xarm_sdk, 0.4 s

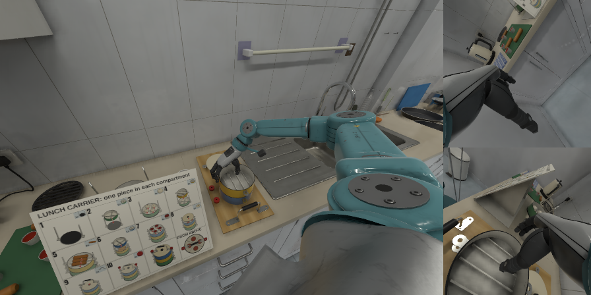R 423 -383 132, -1 -2 -100, 39 92 -3, 78, tips 15 0 124, 24 93 126, 6 93 126. L 219 585 98, 7 18 -98, -91 42 1, 72, tips 15 12 123, 15 -105 124, 6 -43 74. Base. Head -43 38. Camera 109 -59 631, 58 -54 -61, -68 -73 0
right.set_servo_cartesian([422.7, -382.5, 131.6, -178.4, -0.2, 156.7])
right.set_gripper_position(691)
right.move_thumb(15.3, 0.0, 124.5)
right.move_index(23.8, 92.8, 125.8)
right.move_middle(6.2, 93.1, 125.5)
left.set_servo_cartesian([218.9, 584.9, 97.7, 179.4, 11.3, -114.9])
left.set_gripper_position(635)
left.move_thumb(15.2, 12.3, 123.0)
left.move_index(15.2, -105.4, 123.8)
left.move_middle(6.2, -43.4, 74.3)
base.move(0.0, 0.0, 0.0)
head.move(-43.1, 37.9)

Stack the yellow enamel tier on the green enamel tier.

right.set_servo_cartesian([422.3, -383.5, 118.7, -178.4, -0.2, 156.7])
right.set_gripper_position(692)
right.move_thumb(15.5, 0.0, 124.7)
right.move_index(23.8, 93.0, 125.8)
right.move_middle(6.2, 93.7, 125.6)
left.set_servo_cartesian([218.9, 584.9, 97.6, 179.4, 11.3, -114.9])
left.move_thumb(15.3, 12.4, 123.1)
left.move_index(15.2, -105.5, 124.0)
left.move_middle(6.2, -43.4, 73.8)
base.move(0.0, 0.2, 0.0)
